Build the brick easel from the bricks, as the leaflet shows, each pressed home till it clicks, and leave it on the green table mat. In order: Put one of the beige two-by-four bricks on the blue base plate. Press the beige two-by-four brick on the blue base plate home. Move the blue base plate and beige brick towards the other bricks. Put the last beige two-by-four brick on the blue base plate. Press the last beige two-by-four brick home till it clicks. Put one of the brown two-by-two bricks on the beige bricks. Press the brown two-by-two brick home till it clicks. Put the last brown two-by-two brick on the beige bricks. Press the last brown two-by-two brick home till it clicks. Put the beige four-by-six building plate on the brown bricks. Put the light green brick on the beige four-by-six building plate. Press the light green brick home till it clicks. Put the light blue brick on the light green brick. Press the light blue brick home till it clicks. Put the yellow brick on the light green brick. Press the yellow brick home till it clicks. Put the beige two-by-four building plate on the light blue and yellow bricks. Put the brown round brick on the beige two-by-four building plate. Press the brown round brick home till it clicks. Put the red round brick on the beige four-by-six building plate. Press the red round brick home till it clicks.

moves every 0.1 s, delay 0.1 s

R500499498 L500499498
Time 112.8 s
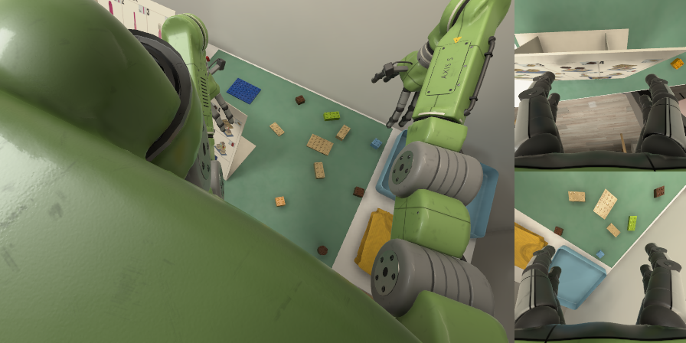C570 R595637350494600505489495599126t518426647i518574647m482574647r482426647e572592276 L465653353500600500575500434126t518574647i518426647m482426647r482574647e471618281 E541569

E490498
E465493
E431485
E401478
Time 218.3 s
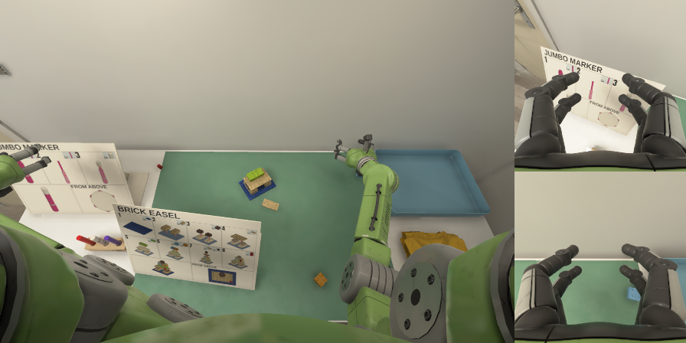C561 R591681373503552585600499498062t519461646i518539646m482539646r482461647e557630253 L347632331473557577594500533062t518539647i518461647m482461647r482539647e432614251 E500560

R546518489504513500500
R534524492503510500500
R520529495502507500500
R509530496
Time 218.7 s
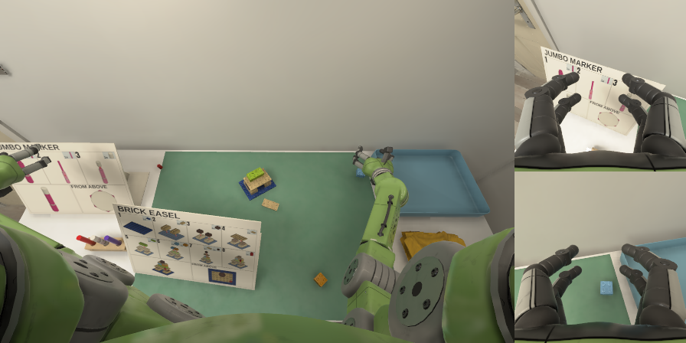C561 R610688369517547586598500481062t519461646i518539646m482539646r482461647e560634254 L347632331473557577594500533062t518539647i518461647m482461647r482539647e432614251 E500560

R503528498
R500524499
R499521499
R500512499
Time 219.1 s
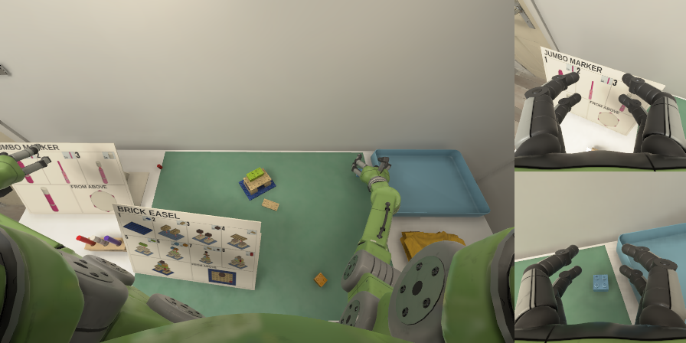C561 R613701369520547586597500478062t519461646i518539646m482539646r482461647e561639256 L347632331473557577594500533062t518539647i518461647m482461647r482539647e432614250 E500560

R500504499
hold
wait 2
R500500499
hold
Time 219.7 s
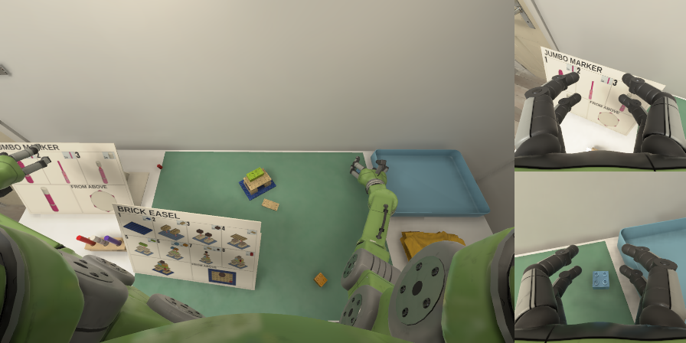C561 R613704369520547586597500478062t519461646i518539646m482539646r482461647e562640257 L347632331473557577594500533062t518539647i518461647m482461647r482539647e432614251 E500560

R500500499
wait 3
R500509498t500505500i500495500m500494500r500506500
R500519497t500511500i500489500m500489500r500511500
R500522498t500512500i500488500m500488500r500512500
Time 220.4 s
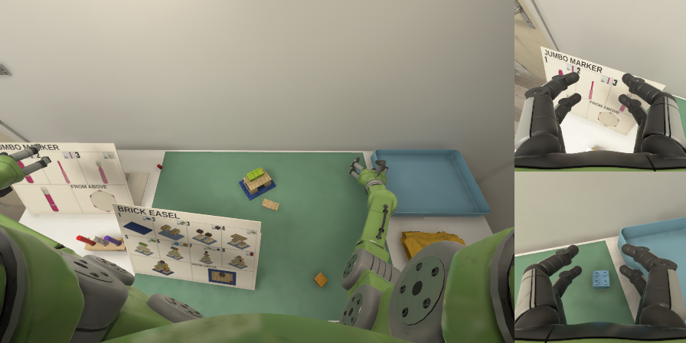C561 R613705368520547586597500478060t519463646i518538646m482538646r482462647e562641258 L347632331473557577594500533062t518539647i518461647m482461647r482539647e432614251 E500560

R500518499t500511500i500489500m500488500r500512500
R500510499t500502500i500496500m500496500r500504500
R500503499t500512496i500482495m500482494r500519494
Rt500504500i500497500m500497500r500504500
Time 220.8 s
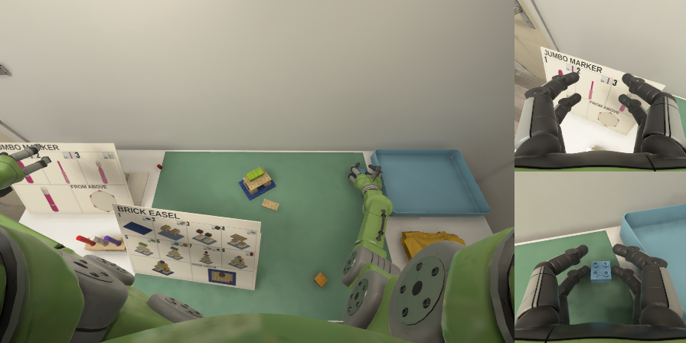C561 R612713368520547586597500478034t519476646i518526646m482525646r482475647e563643259 L347632331473557577594500533062t518539647i518461647m482461647r482539647e432614250 E500560

Rt500499501r500502500
Rt500507498i500488496m500482494r500518494
Rt500519492i500472487m500467485r500533485
Rt500519491i500473487m500467484r500532484
